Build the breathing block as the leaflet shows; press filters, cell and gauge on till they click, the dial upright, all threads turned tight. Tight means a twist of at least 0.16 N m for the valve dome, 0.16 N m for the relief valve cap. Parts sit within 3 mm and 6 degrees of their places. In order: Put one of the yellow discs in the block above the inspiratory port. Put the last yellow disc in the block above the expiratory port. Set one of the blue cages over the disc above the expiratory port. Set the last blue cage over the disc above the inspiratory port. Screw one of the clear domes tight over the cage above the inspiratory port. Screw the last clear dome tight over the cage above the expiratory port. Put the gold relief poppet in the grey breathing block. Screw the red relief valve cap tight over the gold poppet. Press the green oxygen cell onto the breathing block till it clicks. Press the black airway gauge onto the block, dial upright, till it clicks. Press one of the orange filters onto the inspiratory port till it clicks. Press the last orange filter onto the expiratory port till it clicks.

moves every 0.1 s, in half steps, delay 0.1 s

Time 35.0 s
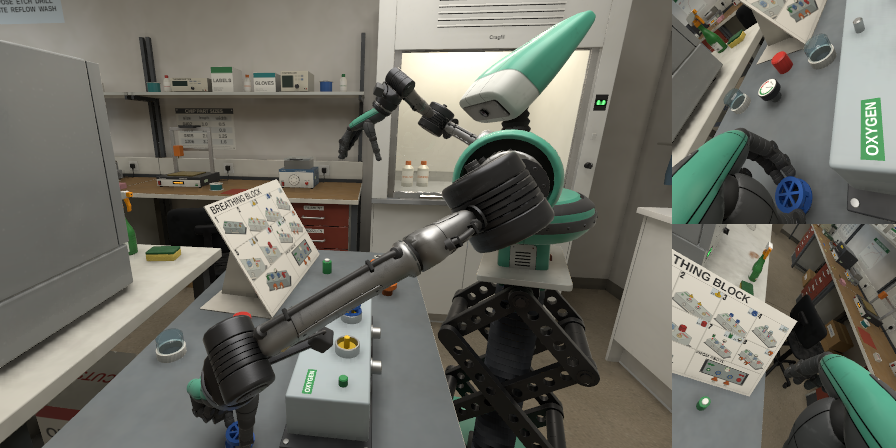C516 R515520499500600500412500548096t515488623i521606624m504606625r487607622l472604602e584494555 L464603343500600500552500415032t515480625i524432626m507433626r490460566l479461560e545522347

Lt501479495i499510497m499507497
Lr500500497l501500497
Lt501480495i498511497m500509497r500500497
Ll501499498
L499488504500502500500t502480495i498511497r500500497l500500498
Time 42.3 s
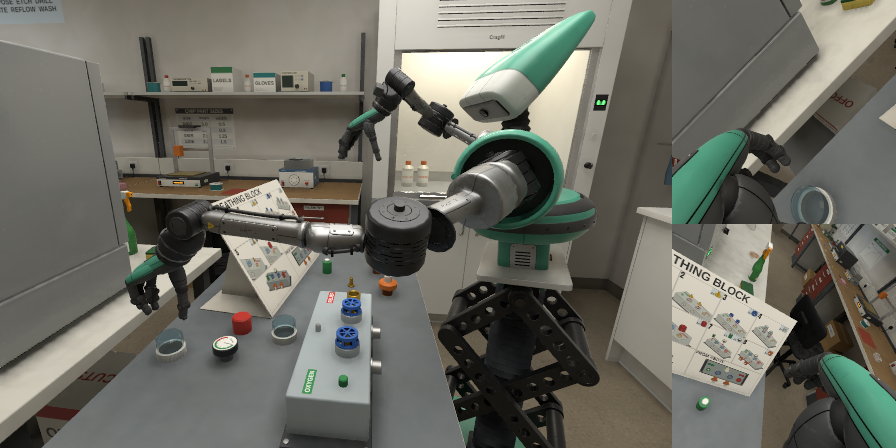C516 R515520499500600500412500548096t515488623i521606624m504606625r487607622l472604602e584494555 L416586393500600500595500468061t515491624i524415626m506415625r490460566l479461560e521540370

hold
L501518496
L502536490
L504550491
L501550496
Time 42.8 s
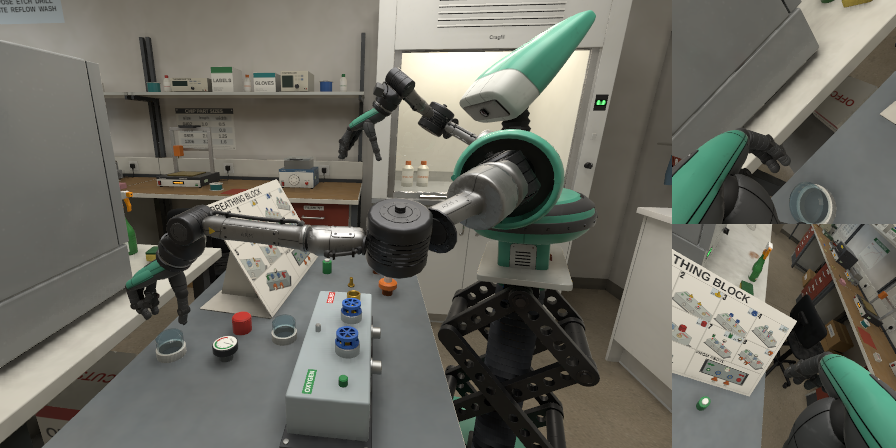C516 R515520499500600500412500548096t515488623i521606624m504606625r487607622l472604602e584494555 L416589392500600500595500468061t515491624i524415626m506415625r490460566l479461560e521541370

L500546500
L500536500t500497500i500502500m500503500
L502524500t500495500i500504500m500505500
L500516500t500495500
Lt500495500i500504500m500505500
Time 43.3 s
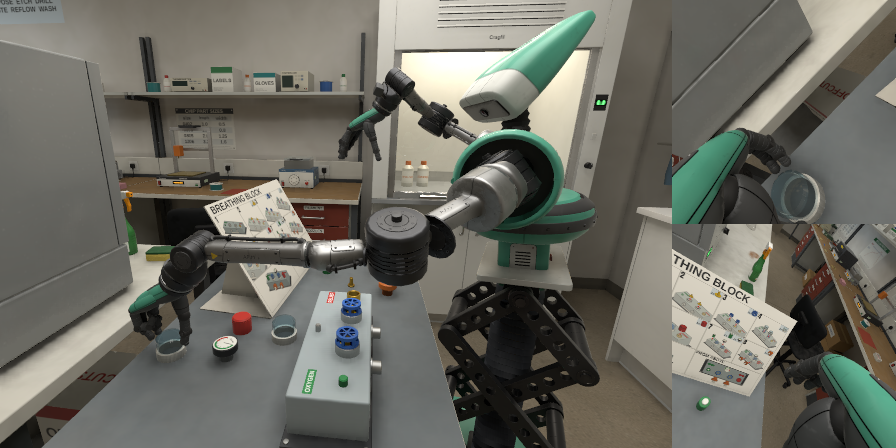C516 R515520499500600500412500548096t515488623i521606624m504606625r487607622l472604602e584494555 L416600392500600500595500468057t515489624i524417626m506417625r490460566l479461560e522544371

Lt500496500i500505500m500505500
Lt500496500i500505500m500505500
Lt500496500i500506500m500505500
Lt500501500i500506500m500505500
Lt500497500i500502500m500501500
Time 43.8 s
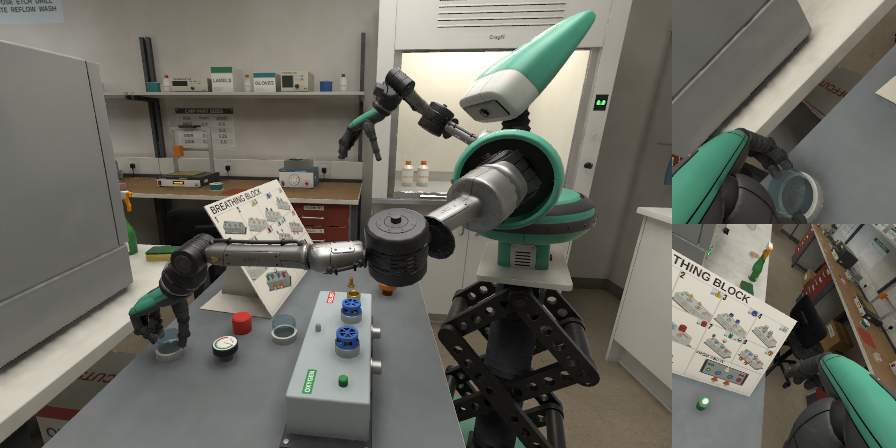C516 R515520499500600500412500548096t515488623i521606624m504606625r487607622l472604602e584494555 L416601392500600500595500468045t515484624i524424626m506424625r490460566l479461560e521545371

Lt501488499i499504499m500503499r500499498l500499498
Lt502479496i499507498m500506498r500500497l501500497
Lt502479495i499510497m500509497r500500497l501499497
Lt501479496i499512498m500511497r500500497l501499497
Lt501480496i499513498r500500497
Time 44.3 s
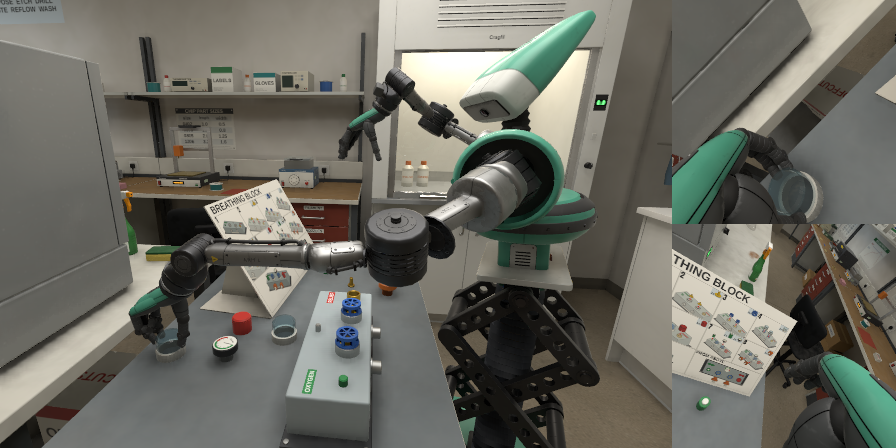C516 R515520499500600500412500548096t515488623i521606624m504606625r487607622l472604602e584494555 L416601392500600500595500468042t515482624i524425625m506425625r490460563l479461557e521545371

L504488501500496500500r500500497l500500498
L508466500500492500500t501479496r500500497l500500498
L516442499500484500500
L526424501500474500500i498511498r500499497l500499498
L534422505500468498500
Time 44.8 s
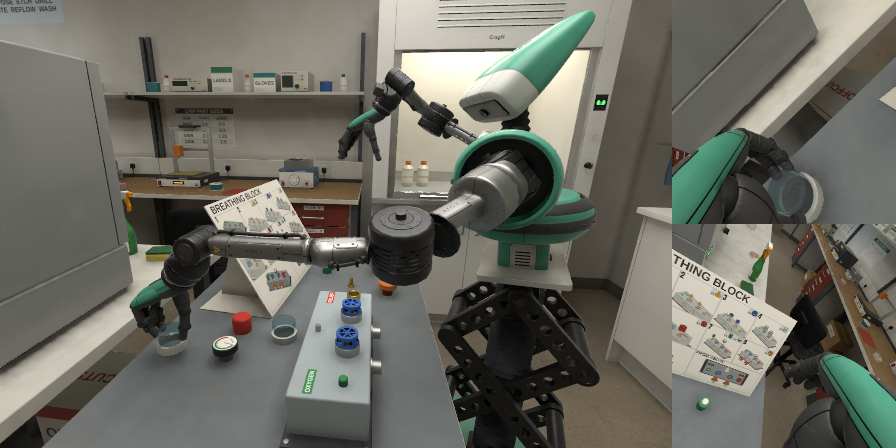C516 R515520499500600500412500548096t515488623i521606624m504606625r487607622l472604602e584494555 L418595392500600500596500474041t515483624i524426626m506426625r490460559l479460553e523542368

L534426505500468498500
L528440504500472500500r499499499l500499499
L522454500500474500500
L514472501500482500500
L508486500500490498500t502478496r500498499
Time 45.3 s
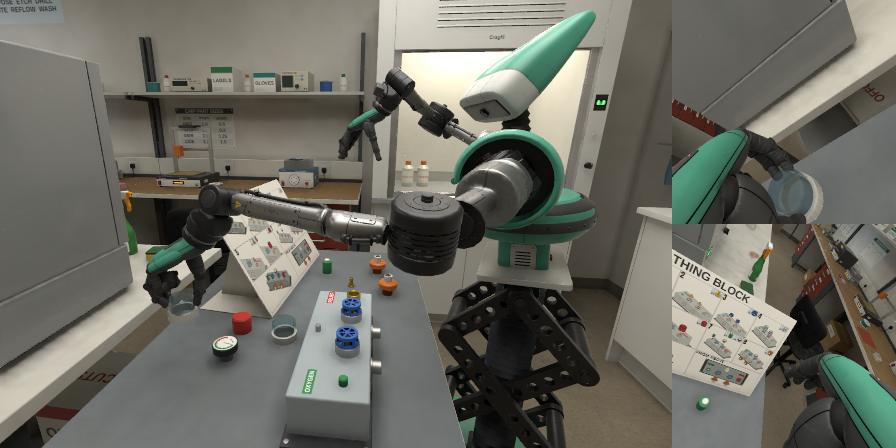C516 R515520499500600500412500548096t515488623i521606624m504606625r487607622l472604602e584494555 L425578393499600500600501499041t515483624i524426626m506426625r490458557l478458551e528535360

L502496500
hold
hold
B500500501
B497502509
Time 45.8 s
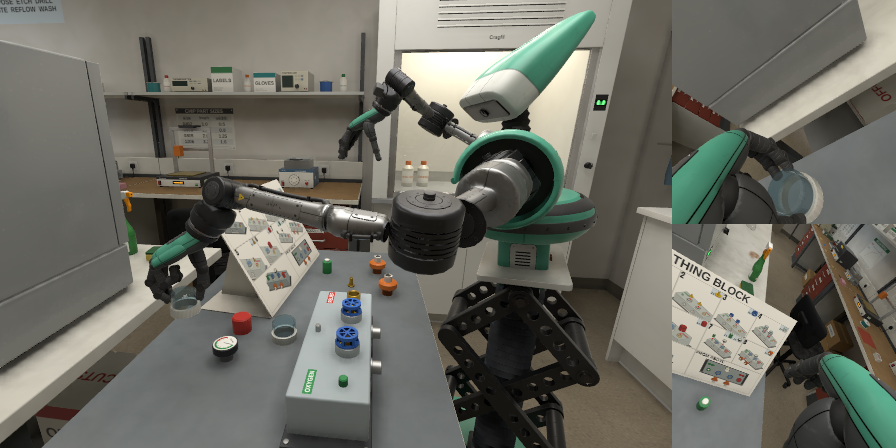C516 R515520499500600500412500548096t515488623i521606624m504606625r487607622l472604602e584494555 L426577393500600500600500503041t515482625i524426626m506426625r490457556l478458551e528534360

B492506524
B485511541
B480514556
B476516567
B474517573
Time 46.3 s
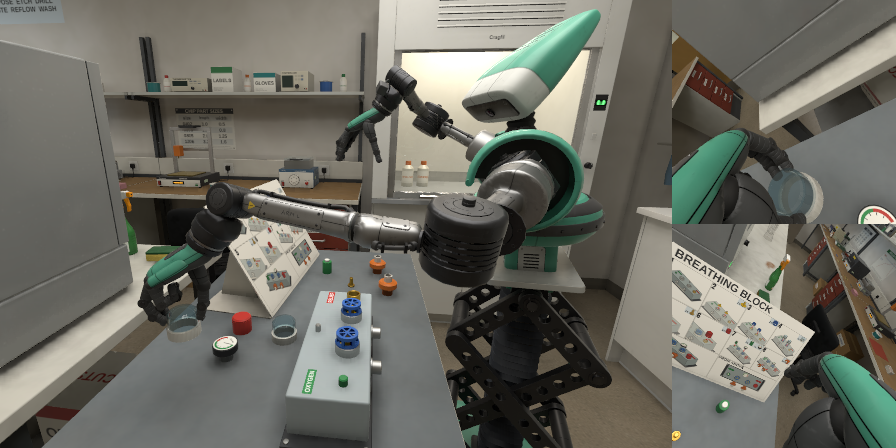C516 R514521485500600500408500539096t515488623i521606624m504606625r487607622l472604602e577494546 L435577369500600500599500513041t515482625i524426626m506426625r490457556l478458551e541535347

B474518573
B476516568
B480514558
B485510544
B491507527
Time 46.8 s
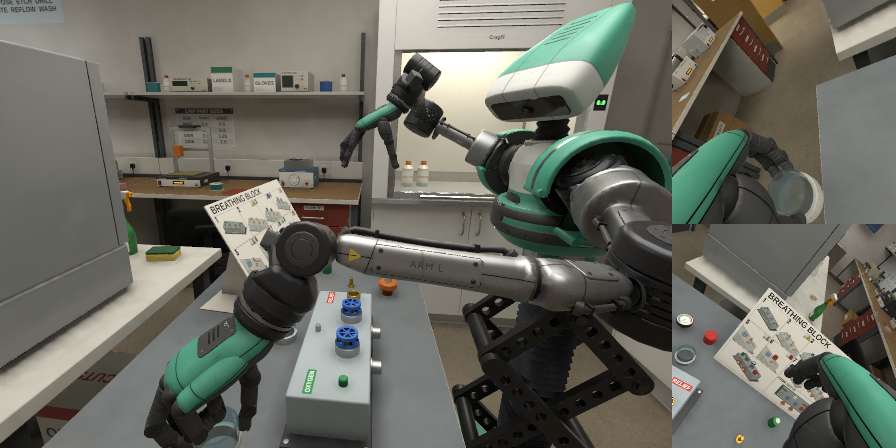C516 R518520446500600501401500517096t515488623i521606624m504606625r487607622l472604602e564494522 L469577316500600500593500536041t515482625i524426626m506426625r490457556l478458551e577534320

hold
hold
hold
hold
L502498498
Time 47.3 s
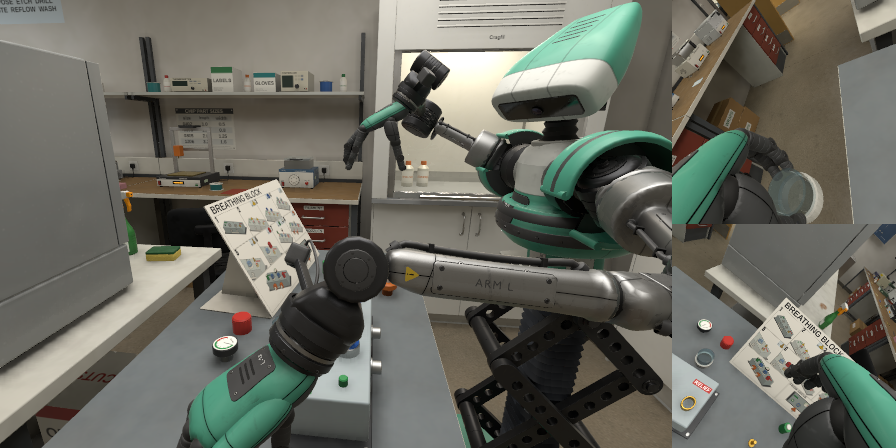C516 R519521440500600500401500512096t515488623i521606624m504606625r487607622l472604602e563494517 L477577307500600500591500540041t515482625i524426626m506426625r490457556l478458551e584535316

hold
hold
hold
hold
R494510527
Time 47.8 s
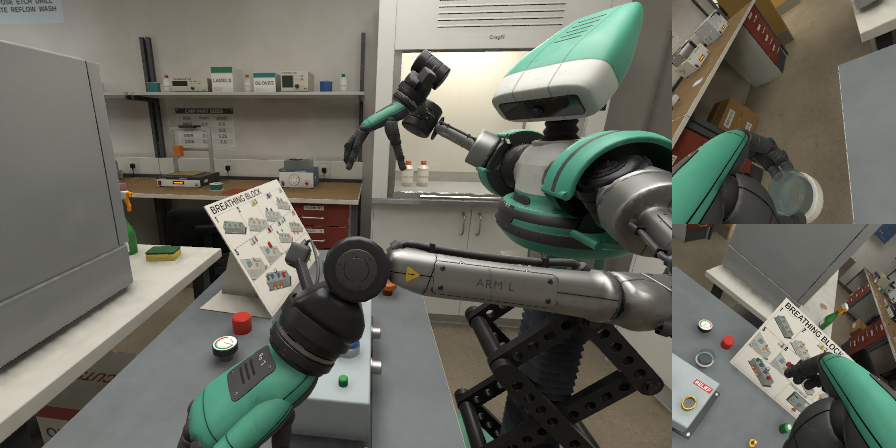C516 R520520440500600500401500512096t515488623i521606624m504606625r487607622l472604602e563494517 L477577307500600500591500540041t515482625i524426626m506426625r490457556l478458551e584535315

R490520559
R483532593
R479540612
R477550624
R476552628
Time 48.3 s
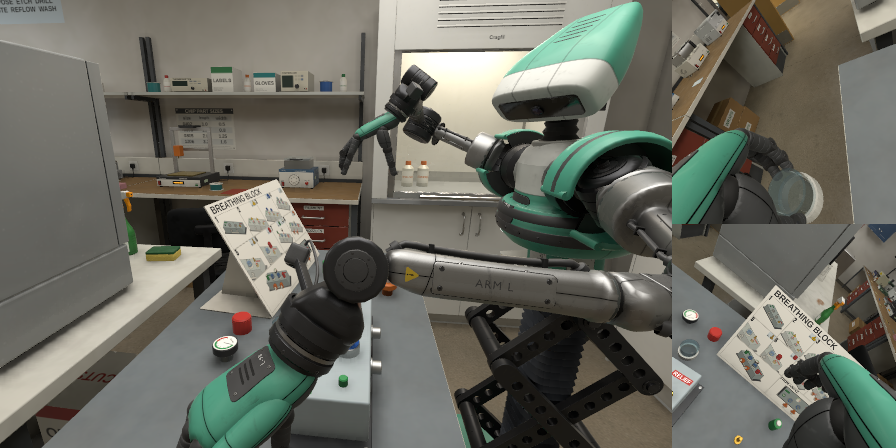C516 R517526455500600500401500512096t515488623i521606624m504606625r487607622l472604602e567500531 L477577307500600500591500540041t515482625i524426626m506426625r490457556l478458551e584535315

R476554628
R474552627
R476554628
R476554630
R476554630
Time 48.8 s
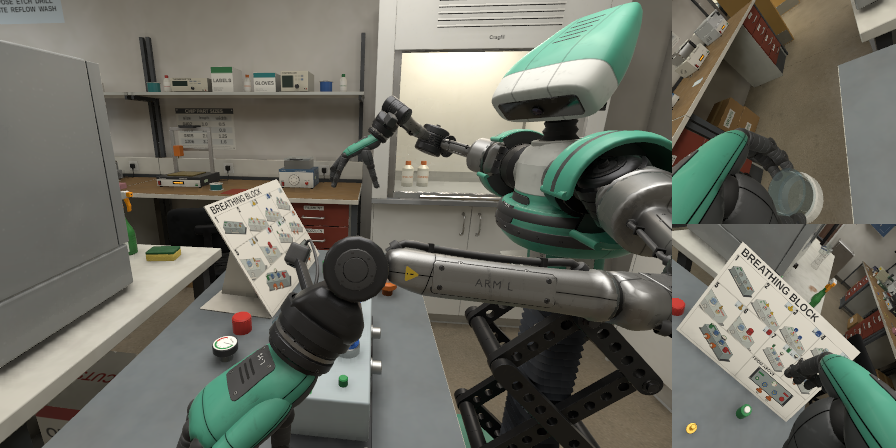C516 R511540487500600500401500512096t515488623i521606624m504606625r487607622l472604602e583513552 L477577307500600500591500540041t515482625i524426626m506426625r490457556l478458551e584534315

R474554627
R477554626
R477554624
R479548612
R481542596e536508513
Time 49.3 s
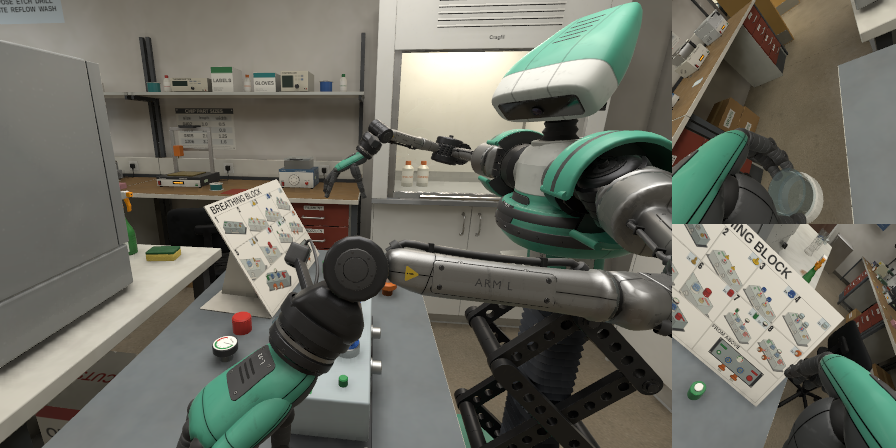C516 R506554519501600500401501512096t515488623i521606624m504606625r487607622l472604602e600521562 L477577307500600500591500540041t515482625i524426626m506426625r490457556l478458551e584535316

R485532574
R489526555
R494514529
hold
hold
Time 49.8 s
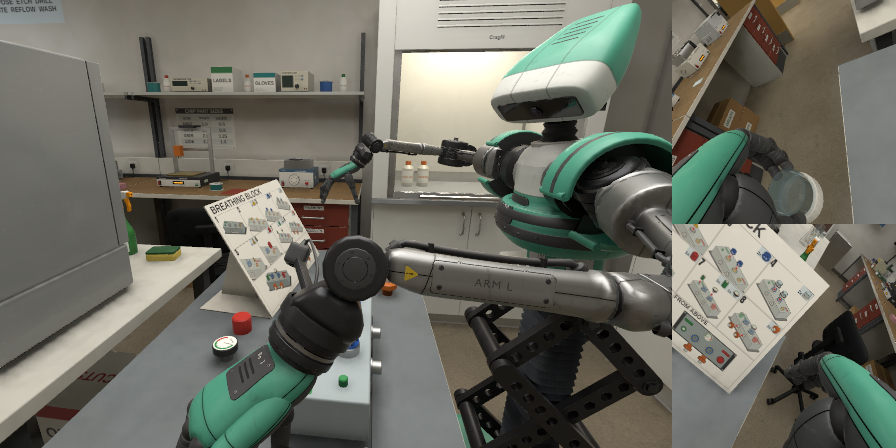C516 R502562537501600500401501512096t515488623i521606624m504606625r487607622l472604602e605523563 L477577307500600500591500540041t515482625i524426626m506426625r490457556l478458551e584535315

Lt503478495
hold
hold
L511490525500498500500
L522480553500494500500
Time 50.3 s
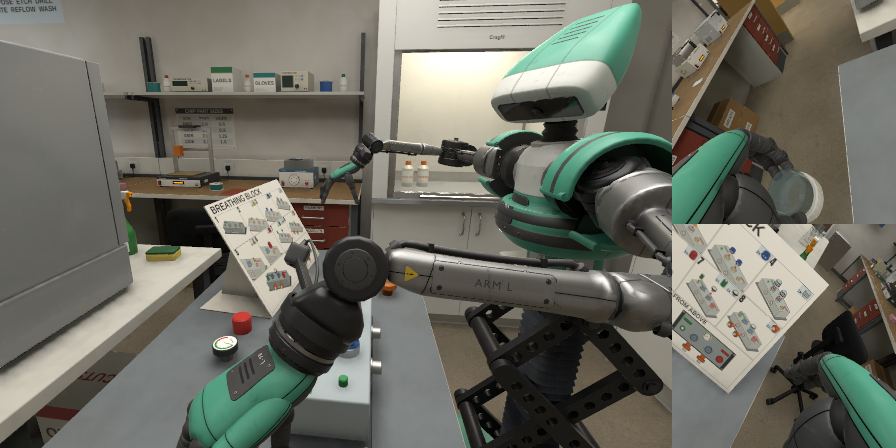C516 R502562537500600500401500512096t515488623i521606624m504606625r487607622l472604602e605523564 L477577307500600500591500540041t516482624i524426626m506426625r490457556l478458551e584535315

L534472582500492500500
L541470600500492500500
L546470613500492498500
L547470620500492498500
L549470622500492498500
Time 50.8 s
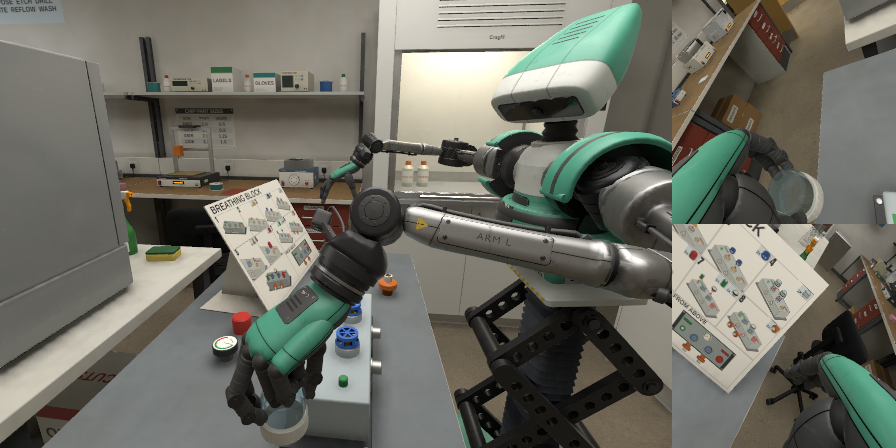C516 R502562537500600500401500512096t515488623i521606624m504606625r487607622l472604602e605523563 L485571327500600500589500546041t516482624i524426626m506426625r490457556l478458551e589532313

L548474624500492498500
L548478624500492498500t501479495e464514515
L547484620500492498500
L542492606498492500500
L535506589500492498500
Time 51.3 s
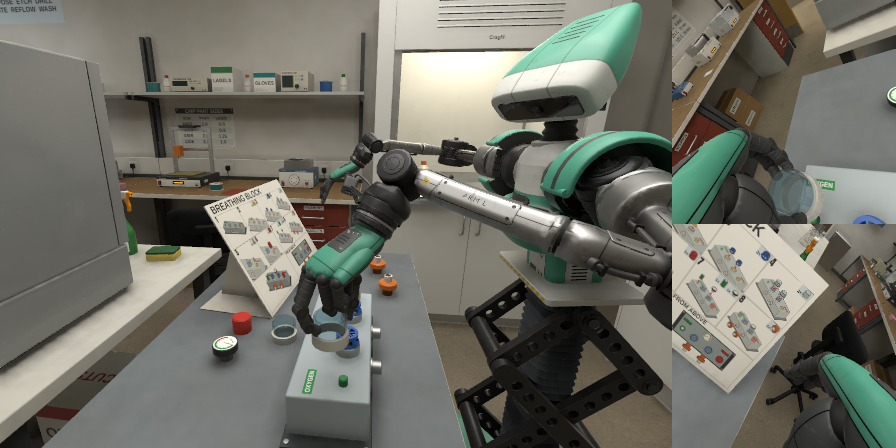C516 R502562537500600500401500512096t515488623i521606624m504606625r487607622l472604602e605523563 L497565357500600500585501552041t516482624i524426626m506426625r490457556l478458551e583534316

L523522558500494498500
L512534531
L506528511
hold
hold
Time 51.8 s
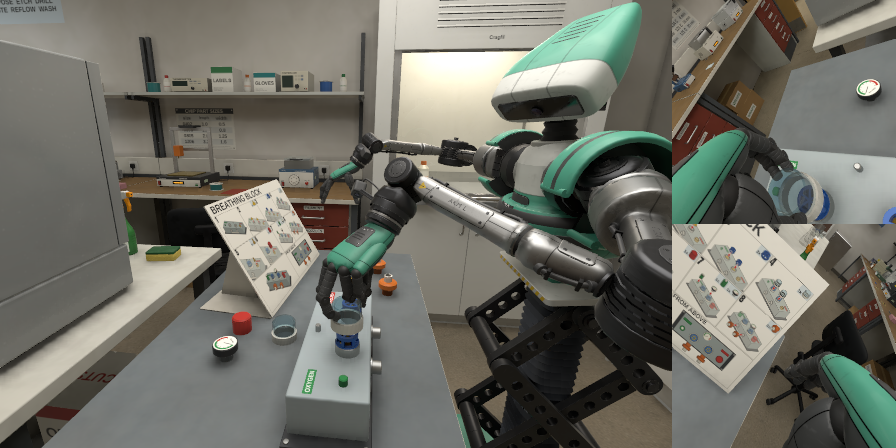C516 R502562537500600500401500512096t515488623i521606624m504606625r487607622l472604602e605523563 L503570371500600499583500556041t516482624i524426626m506426625r490457556l478458551e576540320

hold
Lt500479496
L502502500502500502500
L502508500
L502510500502500502500
L502512500
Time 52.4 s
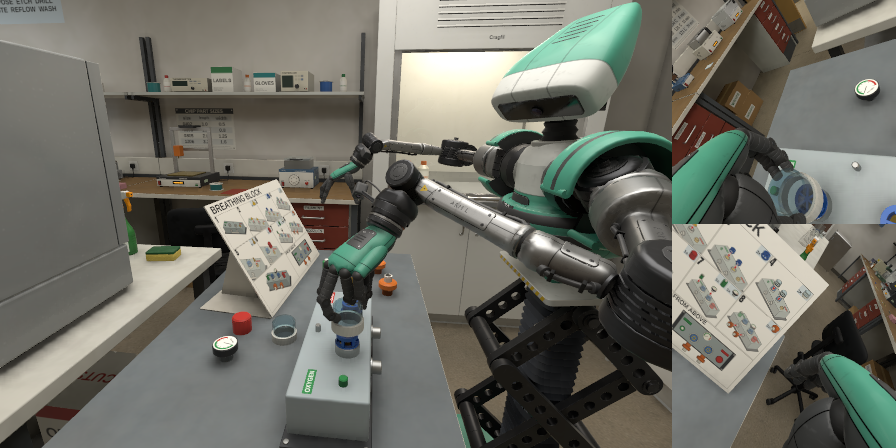C516 R502562537500600500401500512096t515488623i521606624m504606625r487607622l472604602e605523563 L503571371499600500583500556041t515482624i524426626m506426625r490457556l478458551e577539320

L502512500
L500512500
L500512500
L500512500
L500512500
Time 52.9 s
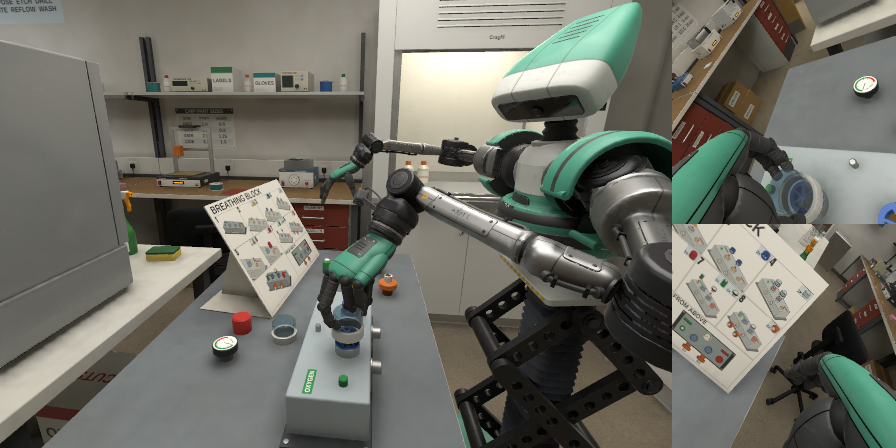C516 R502562537500600500401500512096t515488623i521606624m504606625r487607622l472604602e605523563 L503574371499600501583501556041t515482624i524426626m506426625r490457556l478458551e578540319

L500510500
L500510500
L500512500
L500512500
L500512498
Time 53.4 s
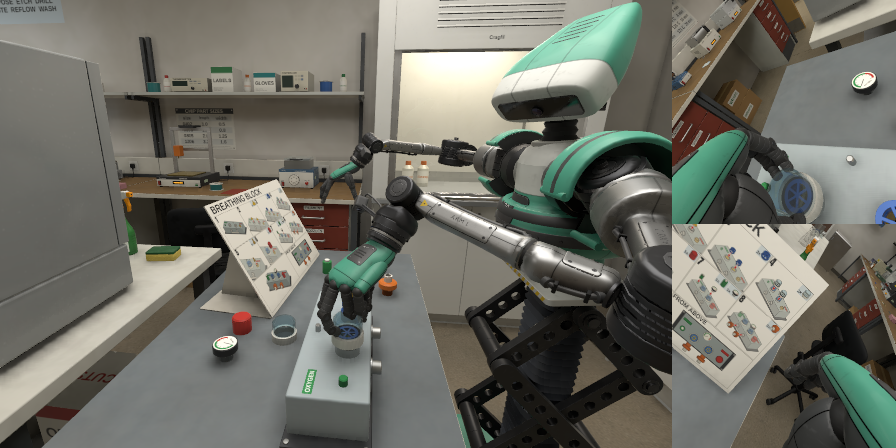C516 R502562537500600500401500512096t515488623i521606624m504606625r487607622l472604602e605523563 L503577371499600501583501556041t515482624i524426626m506426625r490457556l478458551e579541319

L500510498
L500512500
L500512500
L500510500
L500506500
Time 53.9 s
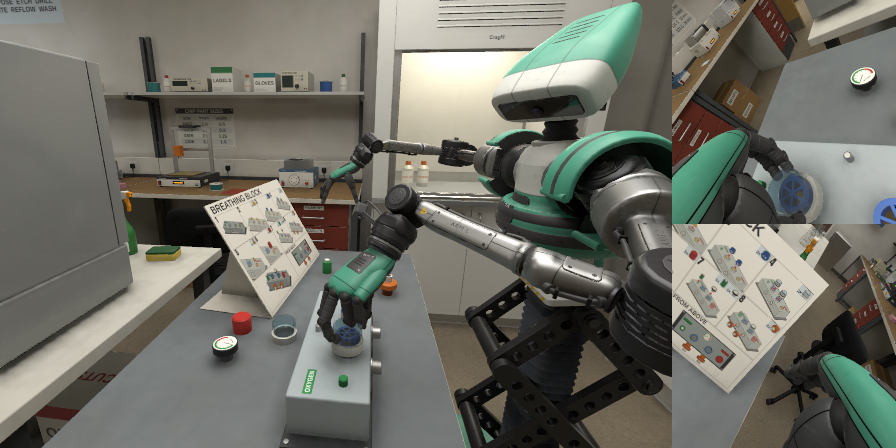C516 R502562537500600500401500512096t515488623i521606624m504606625r487607622l472604602e605523563 L503580371499600501583501556041t515483624i524426626m506426625r490457556l478458551e579541319

hold
hold
L500502500500526500500
L500502500500556500500
L500502500500590500500t503478496m500509498
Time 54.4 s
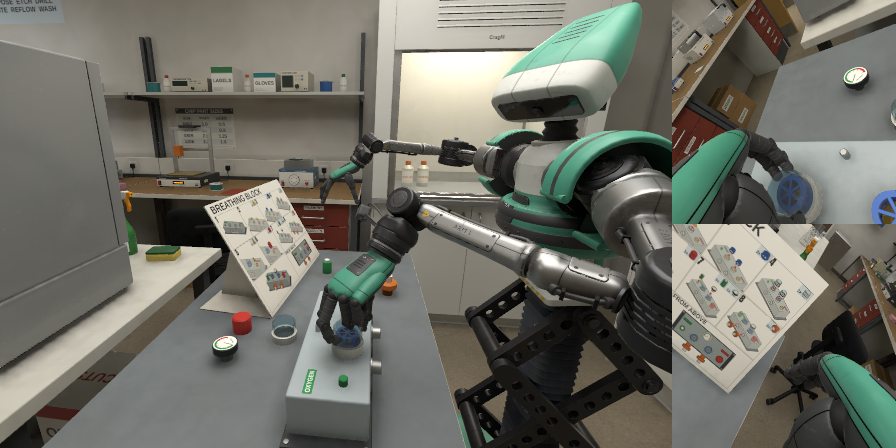C516 R502562537500600500401500512096t515488623i521606624m504606625r487607622l472604602e605523563 L503581371499600500588501547041t514483624i524427626m506426625r490457556l478458551e580541318

L498502500500610500500
L498502500502614500500
L498502502502606500500
L498500502502602500500
L497500504502600500500
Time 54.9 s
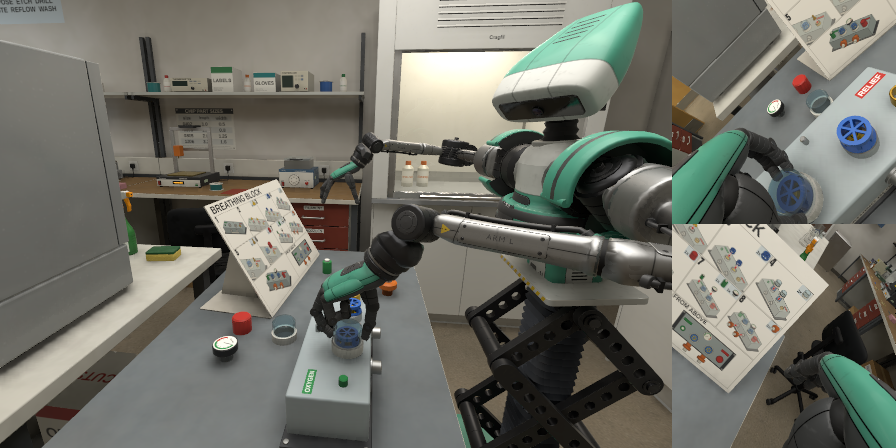C516 R503562537500600500401500512096t515488623i521606624m504606625r487607622l472604602e605523563 L503581371500600499592499462041t516483625i524427626m506427625r490457556l478458551e593530312

L497500504502600500500
L497500504502608500500t500478495
L497500504502620500500e428550534
L499500504502628500500
L499498506500630500500
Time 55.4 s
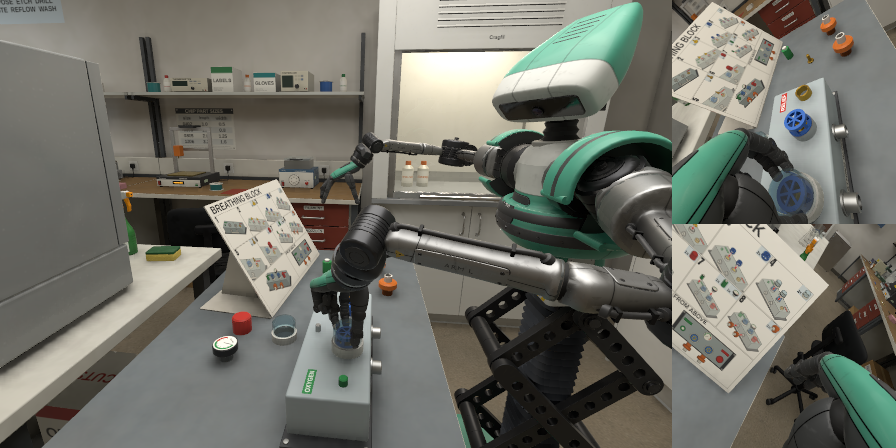C516 R503562536500600500401500512096t515488623i521606624m504606625r487607622l472604602e605523563 L503581371500600499525499403041t516483625i524427626m506427625r490457556l478458551e584537316

L499498506500630500500
L499498504500628500500
L499498504500614500500e421488566
L499498504498598500500t498478495e439464549
L501498504498588500500e452442535
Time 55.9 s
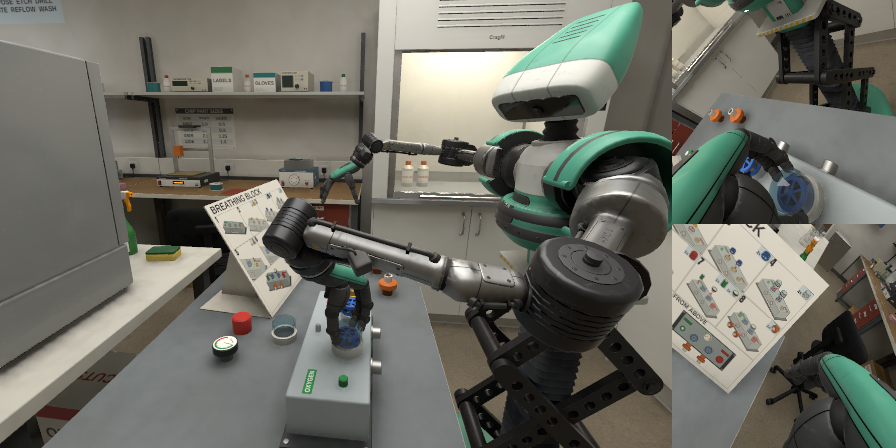C516 R502562536500600500401500512096t515488623i521606624m504606625r487607622l472604602e605523563 L503581372500600499429499429041t517483624i524426626m506427625r490457556l478458551e562543332

L501498504498586500500e459428531
L500498502500586500500e466416528
L500498502500588500500e472422529
L500498500500582500500t497478495i499511498e476438528
L500498500498574500500e485450524
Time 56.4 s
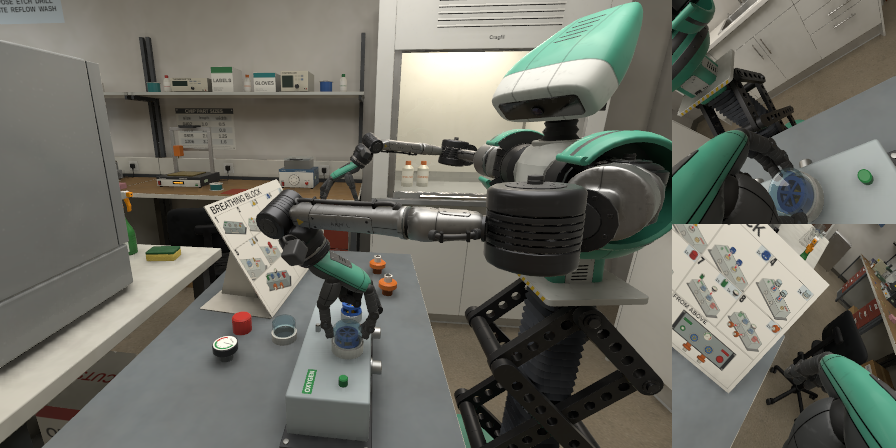C516 R502562537500600500401500512096t515488623i521606624m504606625r487607622l472604602e605523563 L503582372499600499400499495041t517483624i524426626m506427625r490457556l478458551e552527340

L500498502498550500500
L502498502500524500500
hold
hold
L500498502500498500500t499482496i499509498m500508497
L498498502500494500500t500492499i499504499m500503499
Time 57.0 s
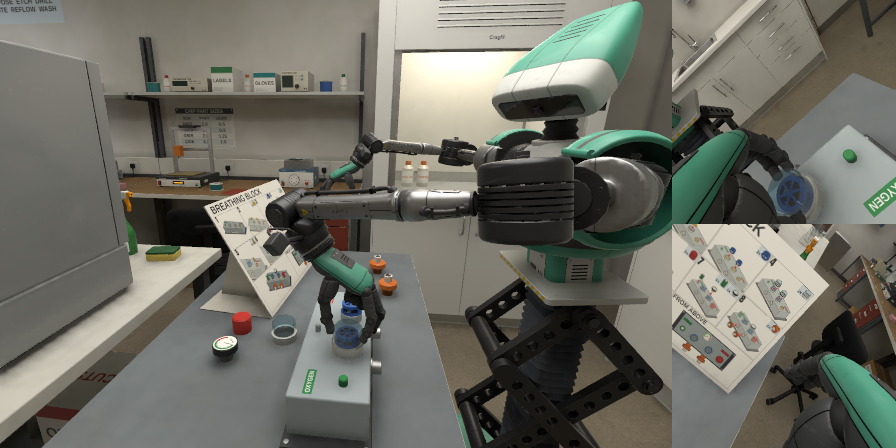C516 R502562537500600500401500512096t515488623i521606624m504606625r487607622l472604602e605522563 L503582371499600499403499524041t515482624i524426626m506426625r490457556l478458551e551520343

L498498502500482500500t500501500i500499500m500500501
L500498502500466502500i500499500m500499500
L500498500500432502500t500502500i500499500m500499500
L498498500502402502500t500502500i500499500m500499499e520504469
L498500500502386500500t501505500i499496500m500496500
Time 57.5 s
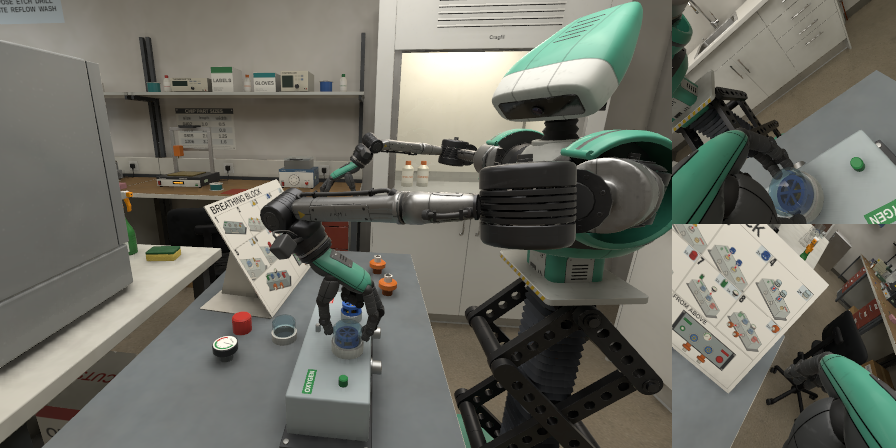C516 R502562537500600500401500512096t515488623i521606624m504606625r487607622l472604602e605522563 L503581372499600498400499499046t514484624i525423626m506424626r490457556l478458551e551522342

L498498500502382500500t501509500i499489500m500490500r500500503l500500503
L500500498502382500500t500506500i499490499m500492500r500502506l501502505
L500500498502382500500t500503500i500495500r500504505l501503504e573502429
L500500498502382500500i500501500r500502505l501502504
L500500498502382500500i500502500r500499503l500501504
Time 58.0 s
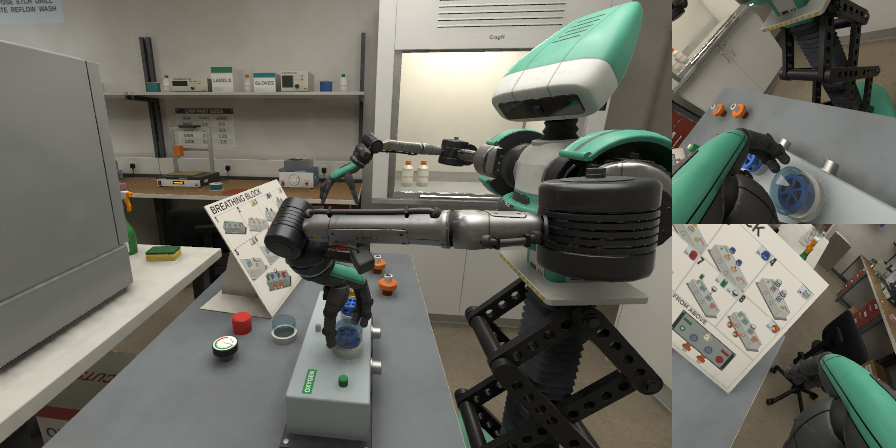C516 R502562537500600500401500512096t515488623i521606624m504606625r487607622l472604602e605523563 L502582372500600498447498415063t515492624i524413625m506415626r490459561l479460556e563523328

L500500498502382502500r500499503l500500503
L502500498500382502500r500500502
L502498500500386502500
L502498500502392502500r500501501
L500500500502400502500
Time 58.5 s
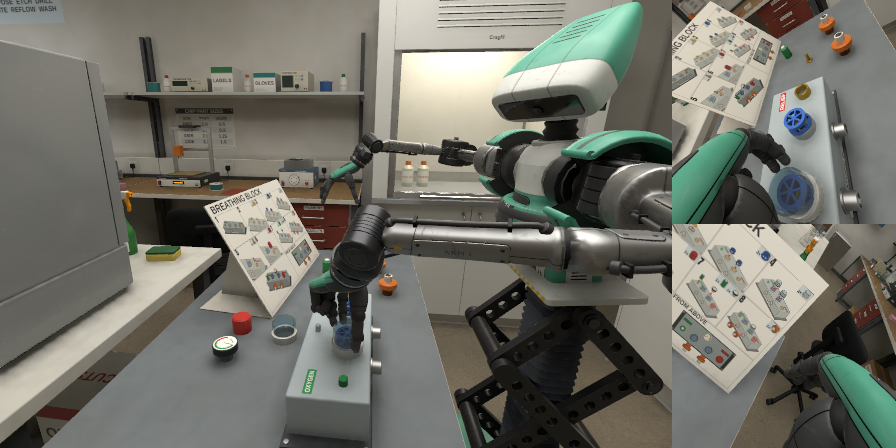C516 R502562537500600500401500512096t515488623i521606624m504606625r487607622l472604602e605523563 L502582371501600499543498410062t515492624i524415625m506415626r490459565l479461559e585525315

L500500498502404502500
L502500500500404500500
L502500500500402500500
L500500500500400502500
L500500498500394502500e453488513
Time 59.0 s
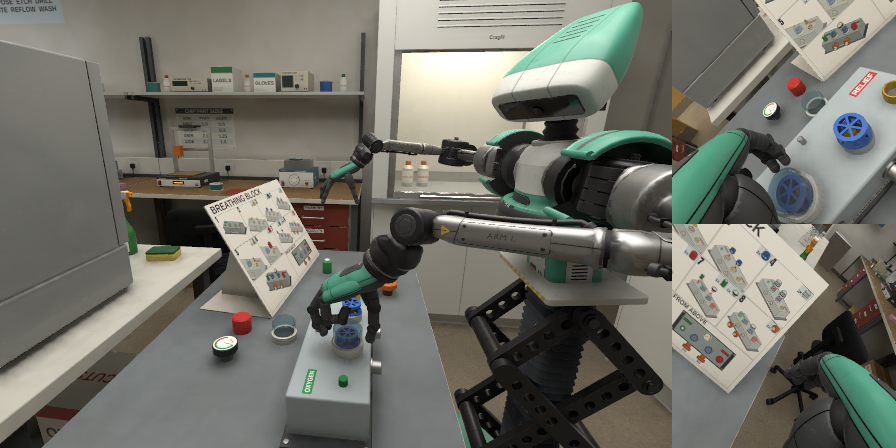C516 R502562537500600500401500512096t515488623i521606624m504606625r487607622l472604602e605523563 L503581371501600501596500472062t515492624i524415625m506415626r490460566l479461559e593526312

L500500498498388500500
L500498498498382500500
L502502498498380500500e396482552
L500500500498380500500
L500498500498382500500t500498500i500502500m500502500
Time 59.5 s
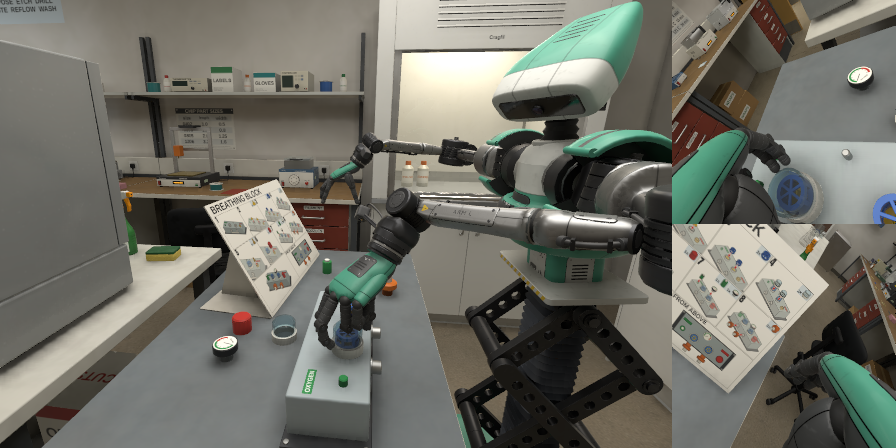C516 R502562537500600500401500512096t515488623i521606624m504606625r487607622l472604602e605523563 L503582371498600502578500562062t515492624i524415625m506415626r490460566l479461559e576522319

L502498500498398498500t500495500i500505500m500505500
L504498501498418498500t500495500i500505500m500505500e445498548
L504500501498450498500t500495500i500505500m500505500
Lt500496500i500505500m500505500
L502502498498518498500t500496500i500505500m500505500
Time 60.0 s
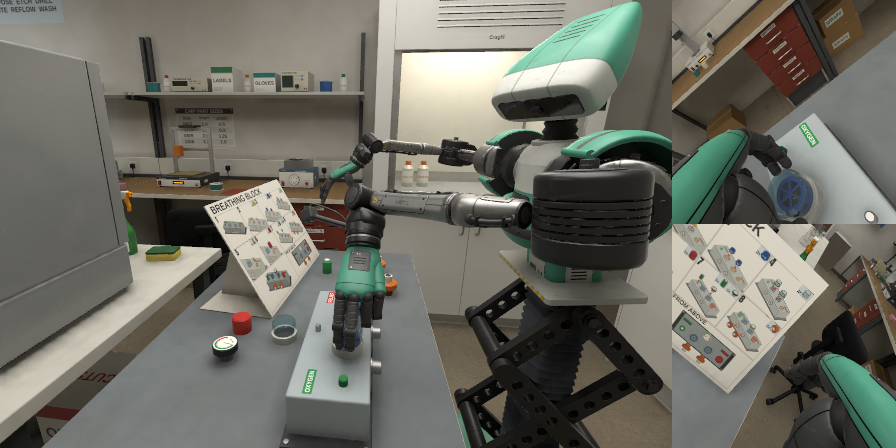C516 R502562537500600500401500512096t515488623i521606624m504606625r487607622l472604602e605522563 L503581371497600500512500599052t515487624i524420625m506420626r490460566l479461559e560521331

L500500498500548498500t500496500i500505500m500505500
L500500498500582498500t500501500i500505500m500505500
L498500498500608500500i500505500m500506500
L500500498500624500500t499496500i500501500m500502500
L500500500500628500500t500486498i499503499m500503498r500500498l500500499
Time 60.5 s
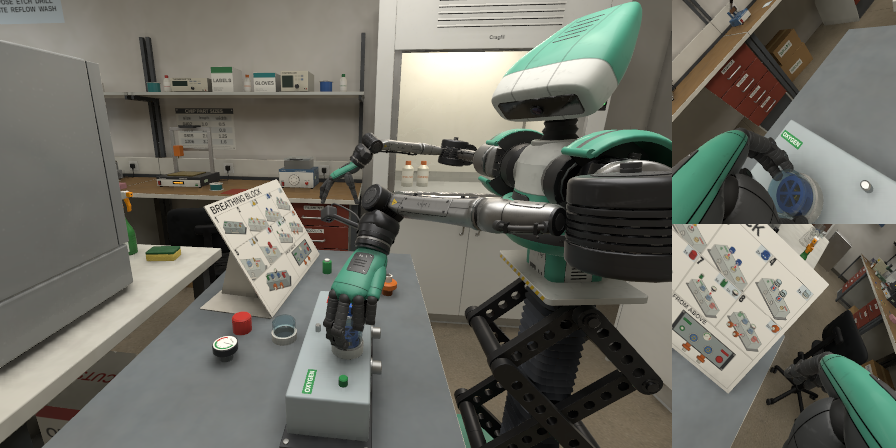C516 R502562537500600500401500512096t515488623i521606624m504606625r487607622l472604602e605522563 L503582371499600500556500583045t516487624i524427626m506427626r490460566l479461559e568522324

L502500502500626500500t500478496i499506498m500506497r500500497l501500497
L500500502500622500500t500478496i499509498m500508497r500500497
L498498500502614500500t500479496i499511498m500510497r500500497l501499497
L498498500502604500500i499512498m500511497r500500497
L498498500502596500500r500500497l500500498
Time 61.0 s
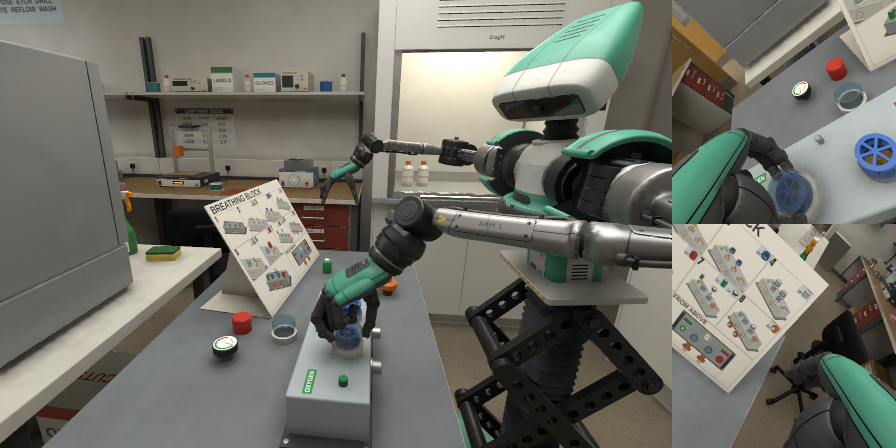C516 R502562537500600500401500512096t515488623i521606624m504606625r487607622l472604602e605522563 L503582371501600500600499493042t516483624i524426625m506426625r490460562l479461556e590525313

L498498502502594500500i499511498r500500497l500500498
L498498500502594500500
L498498500502598500500r500499497l500499498e463492511
Re500504500 L498498500502604500500
L500496502502610500500e425484528
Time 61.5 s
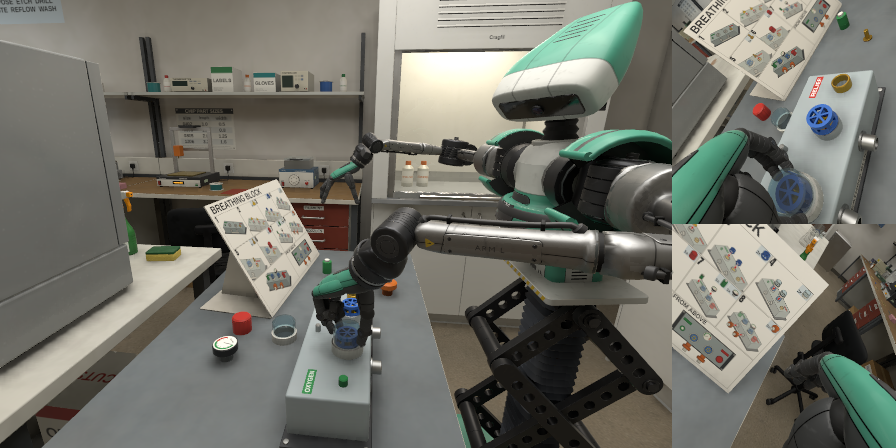C516 R502562537500600500401500512096t515488623i521606624m504606625r487607622l472604602e605522563 L503582371500600499563499423042t516483624i524426625m506427625r490460558l479460553e589525313

L500498502502616500500r499499499l500499499
L498496502500624500500
L500496502500626498500
L500496500498628498500t499479496r500498499l500500499
L500496500498628500500e413492576
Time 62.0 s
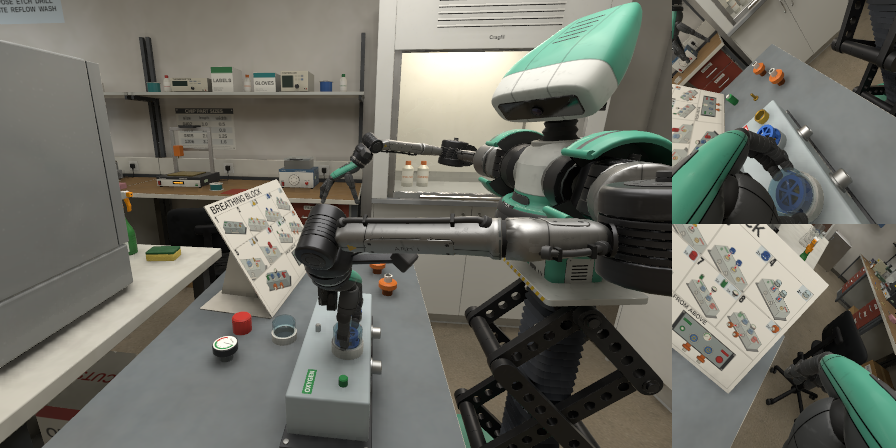C516 R502562537500600500401500512096t515488623i521606624m504606625r487607622l472604602e605523563 L503582371500600499469499405042t517483624i524426625m506426625r490459557l478458552e569523323

L500496500498628500500
L500496500498628500500
L500496500498626498500e454492558
L500496500498608498500
L500496500498584500500
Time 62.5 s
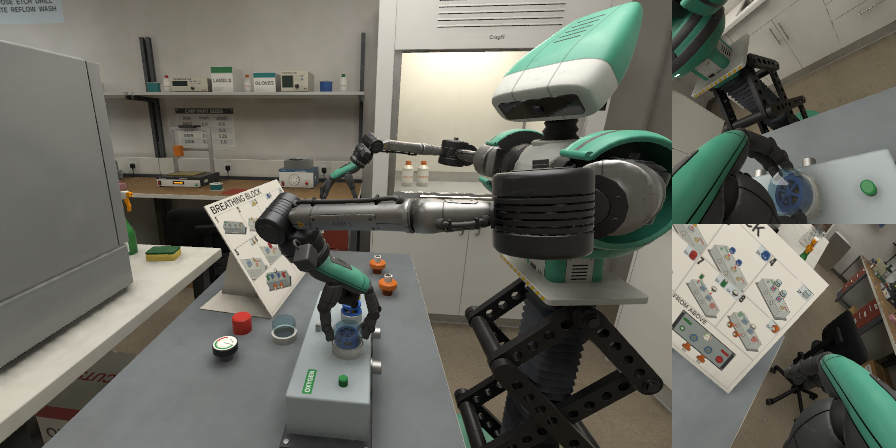C516 R502562537500600500401500512096t515488623i521606624m504606625r487607622l472604602e605523563 L503582371499600499401498484042t516483624i524426625m506426625r490457556l478458551e553522340

L500496500498550500500
hold
hold
hold
L500496502500498500500t500489498i499506499m500506498
L500496502500494500500t500499500i500501500m500501500
